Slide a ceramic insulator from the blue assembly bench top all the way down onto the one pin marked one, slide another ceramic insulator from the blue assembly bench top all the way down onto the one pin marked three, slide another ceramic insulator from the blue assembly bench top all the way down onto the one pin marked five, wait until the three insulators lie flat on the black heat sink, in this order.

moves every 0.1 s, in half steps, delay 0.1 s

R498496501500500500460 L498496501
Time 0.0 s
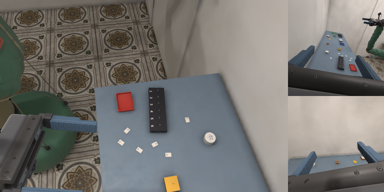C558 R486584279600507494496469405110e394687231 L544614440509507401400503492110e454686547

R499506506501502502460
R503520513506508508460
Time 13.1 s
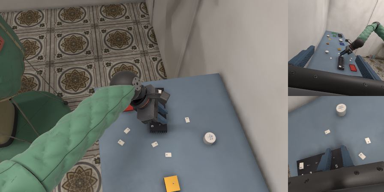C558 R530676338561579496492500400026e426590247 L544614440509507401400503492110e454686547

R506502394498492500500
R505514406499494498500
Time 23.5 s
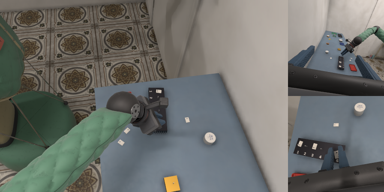C558 R526678341556580522536500407013e413602236 L544614441508507401400502492110e454686547

R501516523
R498508508
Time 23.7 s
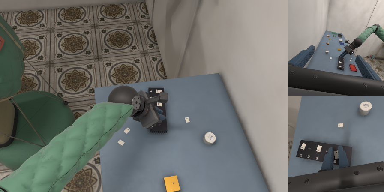C558 R527680345557580521534500406013e419597240 L544614440508507401400502492110e454686547

R497500503
R498496501500502500500
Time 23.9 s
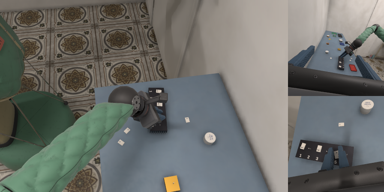C558 R527681346557579521534500406013e420597241 L544614440509507401400503492110e454686547

hold
R498496501500500500500
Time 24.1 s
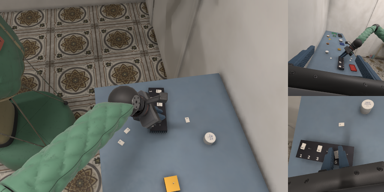C558 R527681346557579521534500406013e420597241 L544614441509507401400503492110e454686547

hold
hold
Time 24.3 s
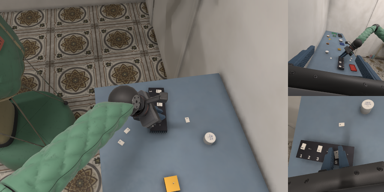C558 R527681346557579521534500406013e420597241 L544614441509507401400503492110e454686547

R498498500
R498500501
